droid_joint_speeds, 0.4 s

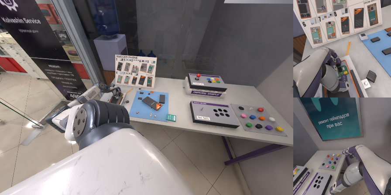R joints 79 54 -66 139 -147 88 -43, 529 -132 417, 58 58 -57, 73 -68 7, 96, tips 15 -12 123, 21 106 124, 4 106 125, -13 107 122, -28 104 102. L joints -46 43 52 74 90 -43 -7, 231 739 36, 30 -26 -92, -65 -76 1, 20, tips 17 -22 107, 17 -71 108, 6 -44 68, -10 -41 61, -22 -40 55. Torso joints 812. Base. Head 57 46. Camera 94 69 671, 37 58 -72, 84 -54 0

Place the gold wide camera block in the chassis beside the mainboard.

[0.01, -0.02, 0.00, -0.01, 0.00, 0.01, 0.00, 0.00, 0.000, 0.000, 0.000, 0.000, 0.000, 0.000, 0.000, 0.000, 0.000, 0.000, 0.000, 0.000, 0.000, 0.000, 0.000, 0.12, -0.46, -0.12, 1.08, -1.87, -0.16, 2.11, 0.89, 0.000, -0.008, 0.000, 0.001, 0.013, 0.000, 0.000, 0.001, 0.006, 0.000, 0.001, 0.005, 0.000, 0.001, 0.005, -0.003, 0.000, 0.000, 0.000, 0.00, 0.00]
